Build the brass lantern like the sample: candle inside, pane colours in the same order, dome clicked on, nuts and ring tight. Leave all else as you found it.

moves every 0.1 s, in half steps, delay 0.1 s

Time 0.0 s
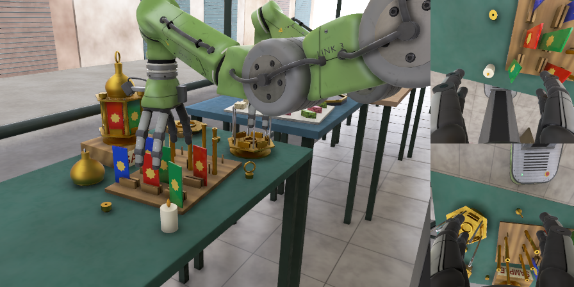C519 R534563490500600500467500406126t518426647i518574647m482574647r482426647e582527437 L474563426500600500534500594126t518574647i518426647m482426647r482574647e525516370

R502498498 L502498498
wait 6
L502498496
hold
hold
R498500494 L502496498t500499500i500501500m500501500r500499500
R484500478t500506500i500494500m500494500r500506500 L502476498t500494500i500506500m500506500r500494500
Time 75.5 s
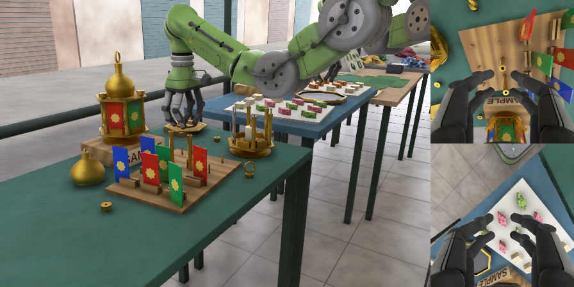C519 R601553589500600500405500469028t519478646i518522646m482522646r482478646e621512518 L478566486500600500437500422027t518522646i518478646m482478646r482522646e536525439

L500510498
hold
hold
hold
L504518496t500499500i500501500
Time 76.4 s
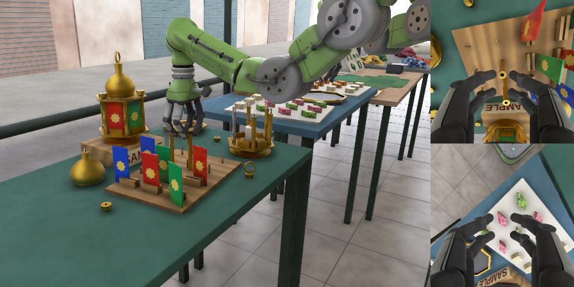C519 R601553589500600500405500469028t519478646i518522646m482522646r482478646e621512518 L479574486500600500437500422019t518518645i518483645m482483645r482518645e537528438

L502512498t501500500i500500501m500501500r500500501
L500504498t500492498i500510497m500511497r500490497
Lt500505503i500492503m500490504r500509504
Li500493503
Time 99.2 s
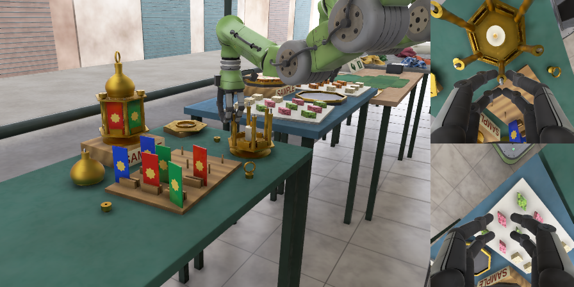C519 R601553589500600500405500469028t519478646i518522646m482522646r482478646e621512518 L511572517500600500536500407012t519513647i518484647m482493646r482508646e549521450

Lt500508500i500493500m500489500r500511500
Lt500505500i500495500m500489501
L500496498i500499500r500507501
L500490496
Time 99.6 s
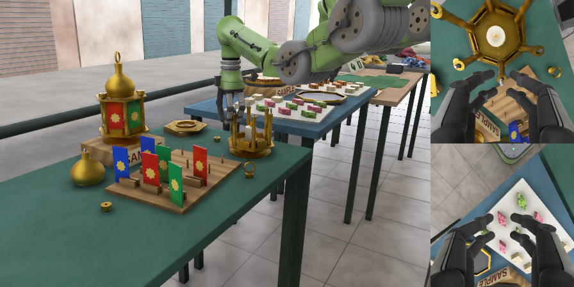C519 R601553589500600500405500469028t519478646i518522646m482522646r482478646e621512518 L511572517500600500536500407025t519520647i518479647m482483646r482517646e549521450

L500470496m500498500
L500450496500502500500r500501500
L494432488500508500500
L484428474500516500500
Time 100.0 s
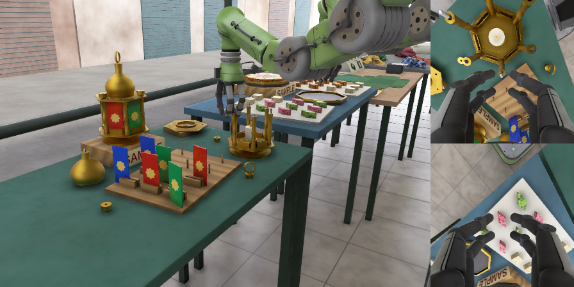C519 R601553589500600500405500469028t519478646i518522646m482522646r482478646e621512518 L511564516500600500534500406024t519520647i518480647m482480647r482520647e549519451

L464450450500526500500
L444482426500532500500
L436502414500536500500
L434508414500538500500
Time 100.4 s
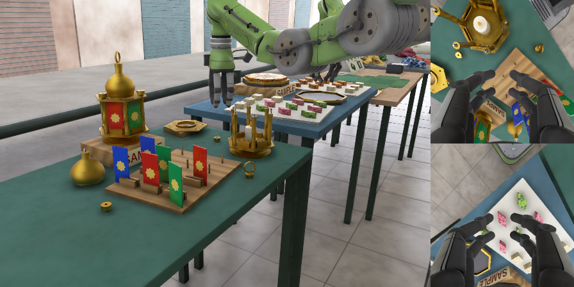C519 R601553589500600500405500469028t519478646i518522646m482522646r482478646e621512518 L502556505500600501515501401024t519520647i518480647m482480647r482520647e546515446

L434510414498536500500
L436508414498536502500
L438508414500538502500
L438508414500538500500
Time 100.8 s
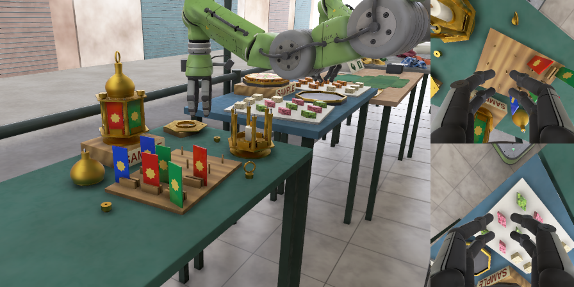C519 R601553589500600500405500469028t519478646i518522646m482522646r482478646e621512518 L488558487500600501488501401024t519520647i518480647m482480647r482520647e543516437

L438510416500536500500e478490472
L438510420498534502500e480488474
L446510428498532502500
L454512438500526502500
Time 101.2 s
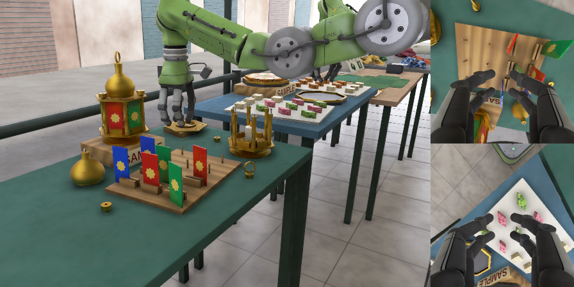C519 R601552589500600500405500469028t519478646i518522646m482522646r482478646e621511518 L475560470500600500463500407024t519520647i518480647m482480647r482520647e540514430

L466522452500518502500
L478532468500512500500
L488530482
L496524492
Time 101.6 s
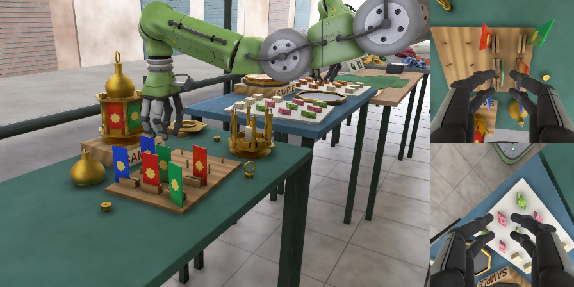C519 R601553589500600500405500469028t519478646i518522646m482522646r482478646e621511518 L468566461501600501451501413024t519520647i518480647m482480647r482520647e536515427

L500514496
L502508498500500502500
hold
hold
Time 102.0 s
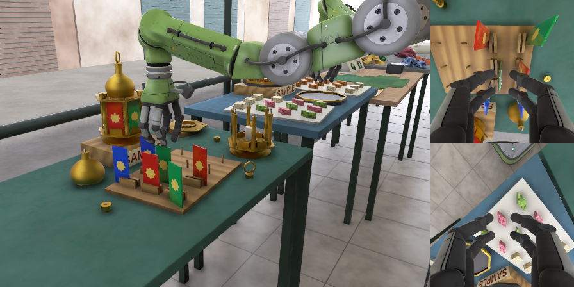C519 R601553589500600500405500469028t519478646i518522646m482522646r482478646e621511518 L468569460500600500451500413024t519520647i518480647m482480647r482520647e536516427

hold
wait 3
L500516504500502500500t500495500i500505500m500505500r500495500
L498534510500504500500t500493498i500510497m500509497r500491497
L498538508t500498500i500503500m500502500r500498500
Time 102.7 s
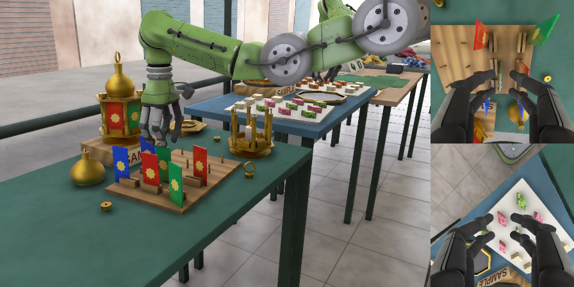C519 R601553589500600500405500469028t519478646i518522646m482522646r482478646e621511518 L467570461500600500451500413022t519519647i518481647m482481647r482519647e536517427

L500530502t500496499i500506498m500506498r500494498
L502520498t500489496i500515494m500515494r500485494
L502512498t500498499i500503499m500502499r500498499
Lt500504501i500495502m500495502r500505502
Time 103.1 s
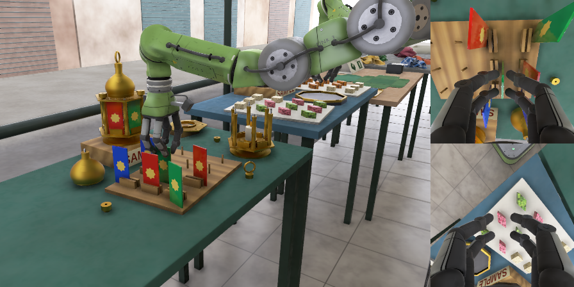C519 R601553589500600500405500469028t519478646i518522646m482522646r482478646e621511518 L467577462500600500449500414005t519511645i518490644m482490644r482510644e536519427

Lt500507503i500491504m500492504r500508504
Lt500504502
Lt500501501i500498501m500498501r500502501
Lt500497500i500503500m500503500r500497500
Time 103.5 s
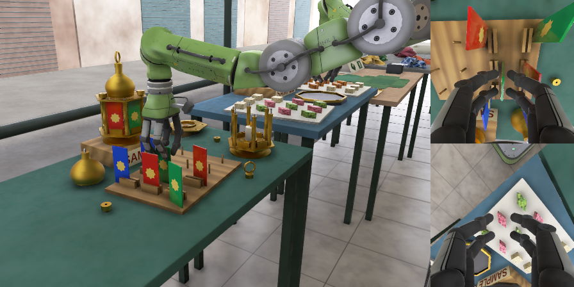C519 R601553589500600500405500469028t519478646i518522646m482522646r482478646e621511518 L467578462500600500449500414014t519516647i518485647m482485647r482515647e536519427

Lt500494500i500506500m500506500r500494500
Lt500494500i500506500
Lt500494500i500506500m500506500r500494500
Lt500494500i500506500m500506500r500494500
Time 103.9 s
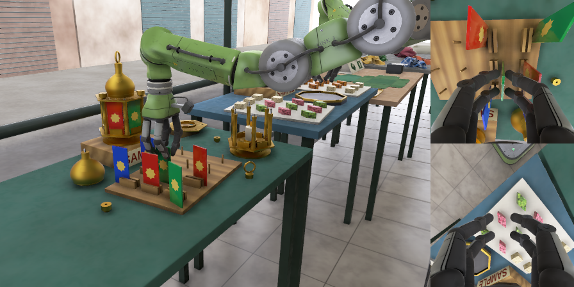C519 R601553589500600500405500469028t519478646i518522646m482522646r482478646e621511518 L467578462500600500449500414005t519511647i518489647m482489647r482511647e536519427

Lt500495500i500506500m500506500r500494500
Lt500492496i500513494m500512494r500488494
Lt500484490i500525485m500523486r500477486
Lt500478486i500533478m500531479r500469479
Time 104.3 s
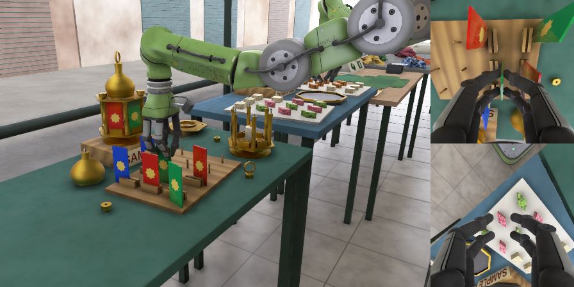C519 R601553589500600500405500469028t519478646i518522646m482522646r482478646e621511518 L467578462500600500449500414000t519507648i518492648m482492648r482508648e536519427

Li500531480r500470481
Li500530480m500529481
Lr500471482
hold
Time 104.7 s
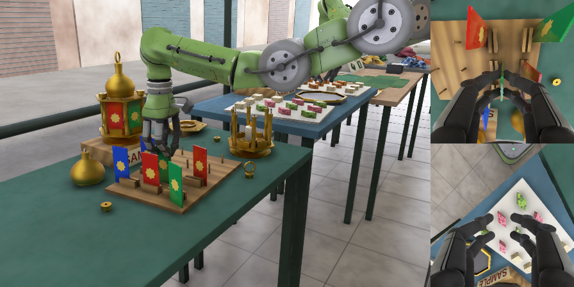C519 R601553589500600500405500469028t519478646i518522646m482522646r482478646e621511518 L467578462500600500449500414000t519507646i518493647m482493646r482507646e536519427

hold
L500478498
L500454498
L500430498
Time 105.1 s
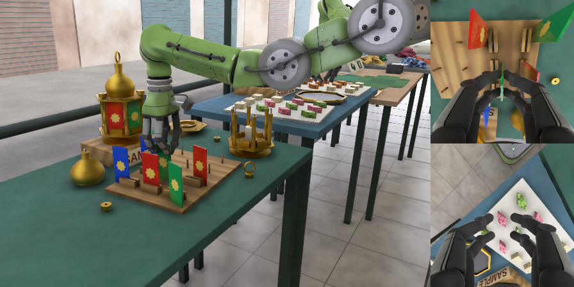C519 R601553589500600500405500469028t519478646i518522646m482522646r482478646e621511518 L467575462500600500450500414000t519507646i518493647m482493646r482507646e536519427

L502414498
L502400498
L506396502
L524410524
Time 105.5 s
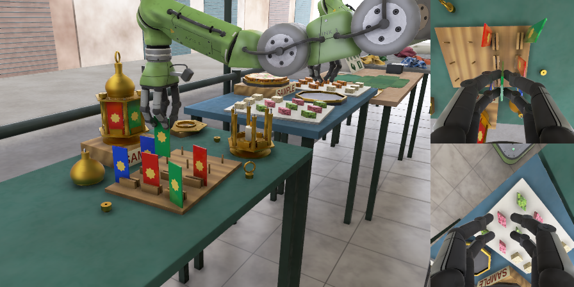C519 R601553589500600500405500469028t519478646i518522646m482522646r482478646e621511518 L467556462499600500450500414000t519507646i518493647m482493646r482507646e535512428

L546432550
L562458570498498498500
L572476580
L574484582
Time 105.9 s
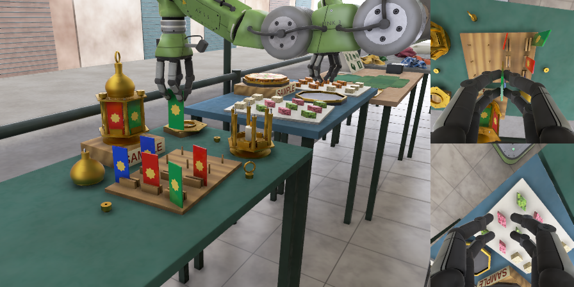C519 R601553589500600500405500469028t519478646i518522646m482522646r482478646e621511518 L477544474500600500450500413000t519507646i518493647m482493646r482507646e538505432

L574486582500498500500
L574486580
L574486580502498498500
L574486580502498498500
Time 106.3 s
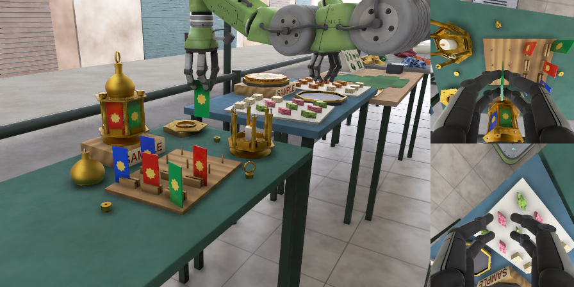C519 R601553589500600500405500469028t519478646i518522646m482522646r482478646e621511518 L493541492499600499451499413000t519507646i518493647m482493646r482507646e543504439

L574488582
L574490582
L574492582500498500500
L574494580
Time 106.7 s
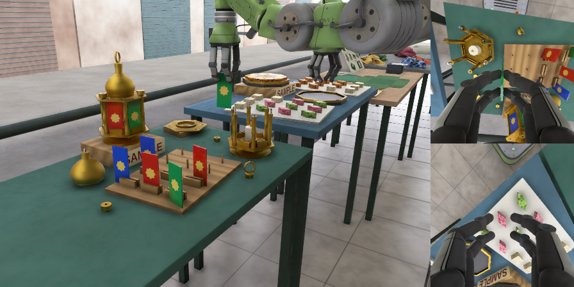C519 R601553589500600500405500469028t519478646i518522646m482522646r482478646e621511518 L508539510500600499452499412000t519507646i518493647m482493646r482507646e547503448

L574494580502498498500
L574496578502498498500
L570496576
L562498568
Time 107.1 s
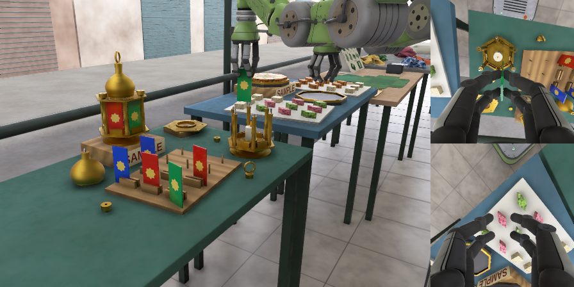C519 R601553589500600500405500469028t519478646i518522646m482522646r482478646e621511518 L524538528500600499454499411000t519507646i518493647m482493646r482507646e551502460

L554500560
L542510544
L530518530
L514524514
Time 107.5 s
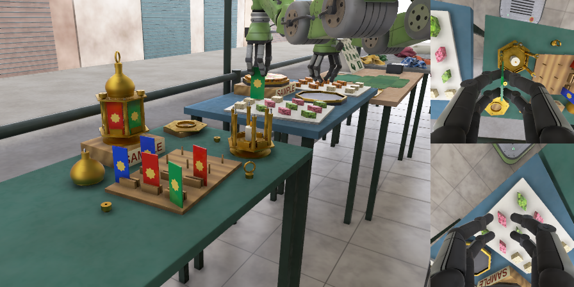C519 R601553589500600500405500469028t519478646i518522646m482522646r482478646e621511518 L535540540500600499454499411000t519507646i518493647m482493646r482507646e555501470

L504522502
L500516494502498500500
L500510494
L500504496
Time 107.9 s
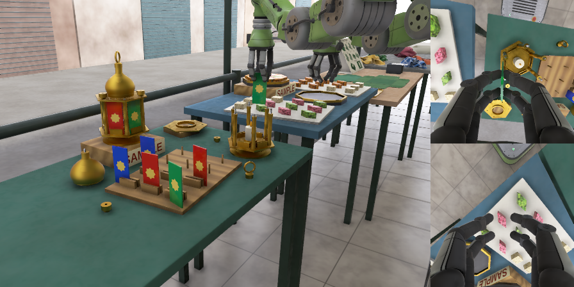C519 R601553589500600500405500469028t519478646i518522646m482522646r482478646e621511518 L536544542500600500454500411000t519507646i518493647m482493646r482507646e555504471

hold
hold
hold
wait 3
L500498496
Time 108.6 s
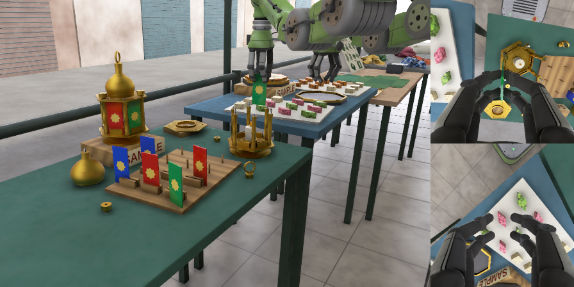C519 R601553589500600500405500469028t519478646i518522646m482522646r482478646e621511518 L536545542500600500454500411000t519507646i518493647m482493646r482507646e555505470

hold
L500498496
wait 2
L504500496
L506504498
L504512498i500531480m500528483
L500520496
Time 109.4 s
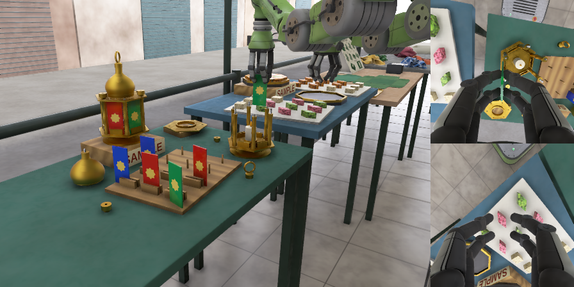C519 R601553589500600500405500469028t519478646i518522646m482522646r482478646e621511518 L536546542500600500454500411000t519507646i518493647m482493646r482507646e556505470

L498536490
L494548486
L494556486
L496556488
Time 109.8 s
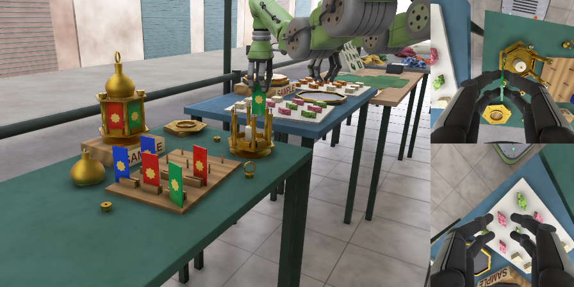C519 R601553589500600500405500469028t519478646i518522646m482522646r482478646e621511518 L535554540500600500454500411000t519507646i518493647m482493646r482507646e556510469

L500548492
L502536496
L502526498
L500518496
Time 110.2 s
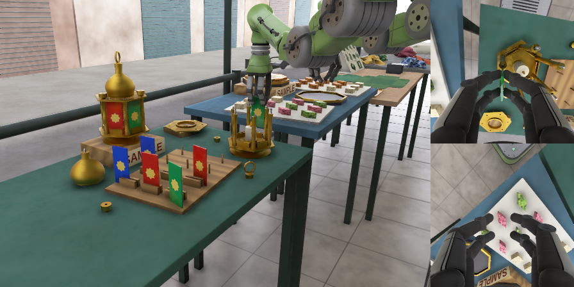C519 R601553589500600500405500469028t519478646i518522646m482522646r482478646e621511518 L535564540500600500454500411000t519507646i518493647m482493646r482507646e556514467

L500508496
hold
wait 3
L500500498
L500504498
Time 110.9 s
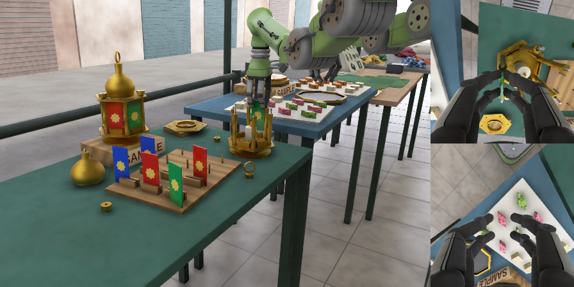C519 R601553589500600500405500469028t519478646i518522646m482522646r482478646e621511518 L535566540500600500454500411000t519507646i518493647m482493646r482507646e556515466

L500508498
L500508498
L502508496
L502508496
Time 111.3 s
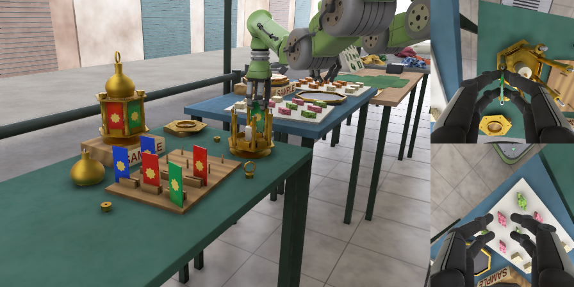C519 R601553589500600500405500469028t519478646i518522646m482522646r482478646e621511518 L535568540500600500454500411000t519507646i518493647m482493646r482507646e556516466

L502510496
L500510498
L500510498
L500510498
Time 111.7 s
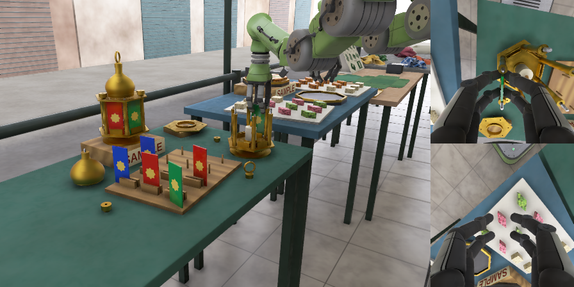C519 R601553589500600500405500469028t519478646i518522646m482522646r482478646e621511518 L535570540500600500454500411000t519507646i518493647m482493646r482507646e556516466

L500508496
L500504496
hold
hold
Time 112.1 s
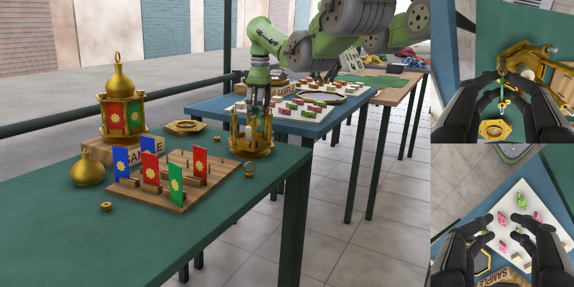C519 R601553589500600500405500469028t519478646i518522646m482522646r482478646e621511518 L535572540500600500454500411000t519507646i518493647m482493646r482507646e556517466

Lt500480488i500530480m500527483r500473483
Lt500490495i500516492m500514493r500486493
L500500498t500501500i500500501m500500501r500499500
Li500499500m500499500r500501500
L502498496t500501500i500499500m500499500r500501500
L502498496t500501499i500498499m500499499r500502499
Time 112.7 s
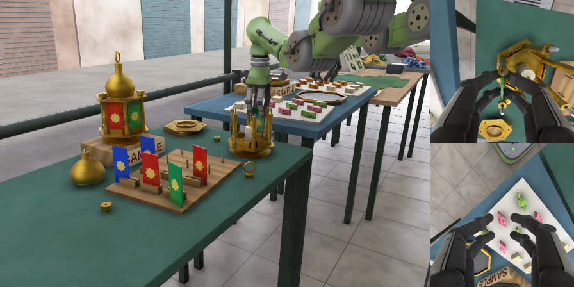C519 R601553589500600500405500469028t519478646i518522646m482522646r482478646e621511518 L535572540500600500454500411001t519509647i518492648m482491647r482508647e556517466

L500496498t500503499i500497499m500497499r500503499
L500492498t500510500i500490500m500490500r500510500
L500488496i500489500m500490500r500510500
L500470496i500492500
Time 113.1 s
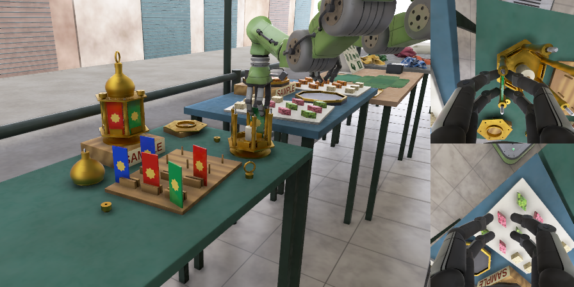C519 R601553589500600500405500469028t519478646i518522646m482522646r482478646e621511518 L535572540500600500454500411008t519513646i518488647m482488646r482512646e556517466

L500448496t500503500r500504500
L496428486
L488424470500502500500
L470448442500504500500
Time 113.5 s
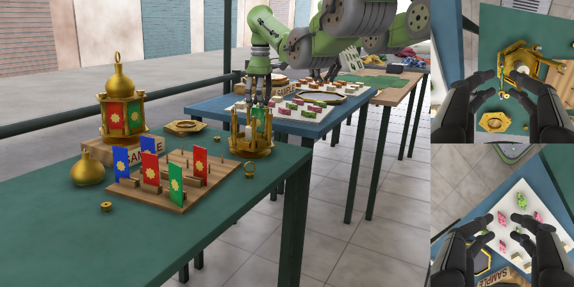C519 R601553589500600500405500469028t519478646i518522646m482522646r482478646e621511518 L535562539500600500454500411023t519520646i518480647m482481646r482520646e556515466

L454478416498508500500
L448498400498510500500
L446504398498510500500
L446508398498510500500
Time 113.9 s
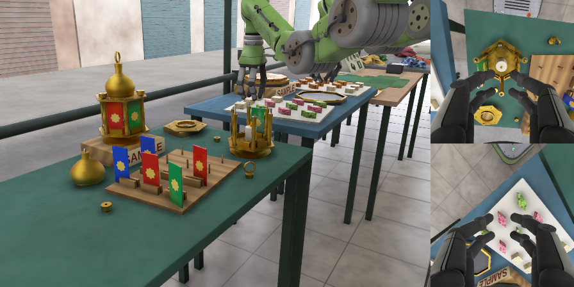C519 R601553589500600500405500469028t519478646i518522646m482522646r482478646e621511518 L526555524500600501450500413024t519520646i518480647m482480646r482520646e554517455

L448506400498510500500
L448506400498510500500
L446508400498510500500
L446508398498510500500
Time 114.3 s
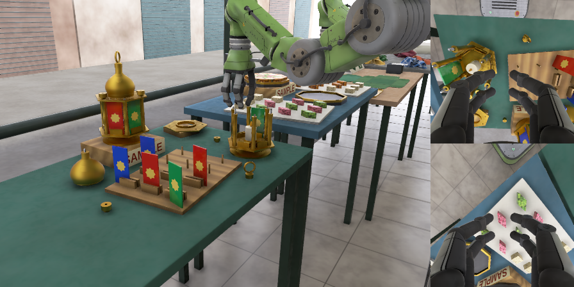C519 R601553589500600500405500469028t519478646i518522646m482522646r482478646e621511518 L515556503500600501444501417024t519520646i518480647m482480646r482520646e553520441

L446506398498510500500
L446506398498510502500
L446506398500510502500
L446508400500510500500
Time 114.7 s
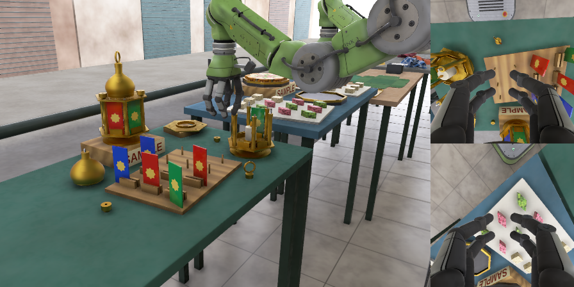C519 R601553589500600500405500469028t519478646i518522646m482522646r482478646e621511518 L504558482500600500438500422024t519520646i518480647m482480646r482520646e554521429

L446508400498510500500
L448506400498510502500
L448506400498510502500
L448504402498510502500
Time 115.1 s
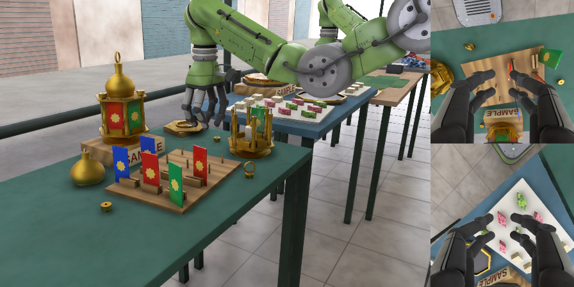C519 R601553589500600500405500469028t519478646i518522646m482522646r482478646e621511518 L493559461500600501432501426024t519520646i518480647m482480646r482520646e554521421

L452506406498508500500
L456508416498508500500
L460510428
L472520444500504502500
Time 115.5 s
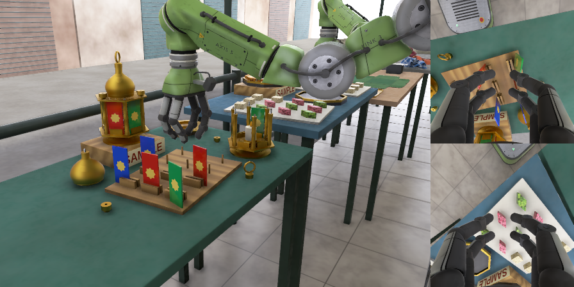C519 R601553589500600500405500469028t519478646i518522646m482522646r482478646e621511518 L482561442500600501428501431024t519520646i518480647m482480646r482520646e552521417

L482528462
L490530480
L496526490
L500516496
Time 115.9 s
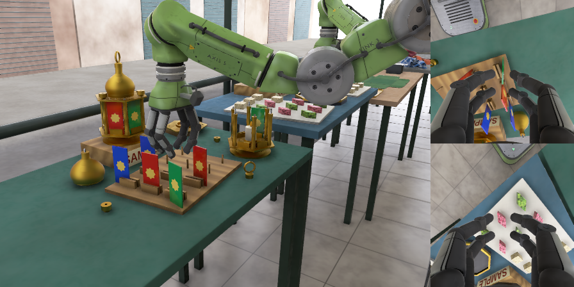C519 R601552589500600500405500469028t519478646i518522646m482522646r482478646e621511518 L477566433500600501426500432024t519520646i518480647m482480646r482520646e550523415

L502510498
hold
hold
hold
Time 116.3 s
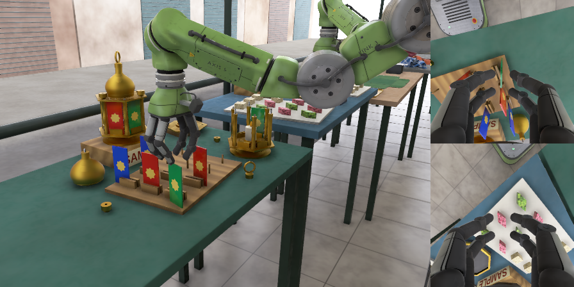C519 R601553589500600500405500469028t519478646i518522646m482522646r482478646e621511518 L477569433500600500426500432024t519520646i518480647m482480646r482520646e550524415

hold
hold
L502500500
hold
L502500500
Le504458500
Le504458500
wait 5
L502518498t500496500i500505500m500504500r500496500
